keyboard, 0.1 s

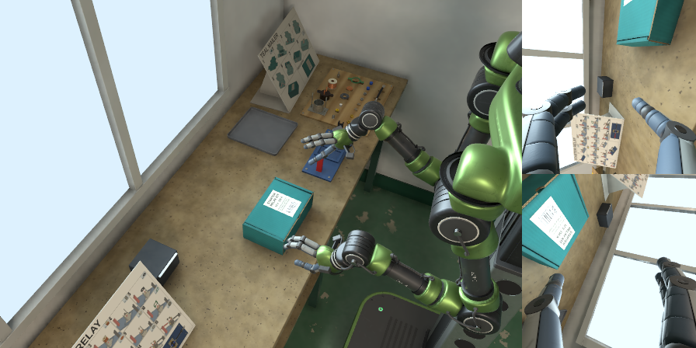R 161 1176 1147, -92 30 -26, -21 -93 -31, 126, tips 0 -75 146, 12 74 147, -12 74 147. L 97 1234 789, -80 40 44, 36 91 -19, 66, tips 0 42 146, 12 -41 147, -12 -41 146. Base. Camera 2243, 0 75 67, 100 0 0

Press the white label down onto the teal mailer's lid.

esc
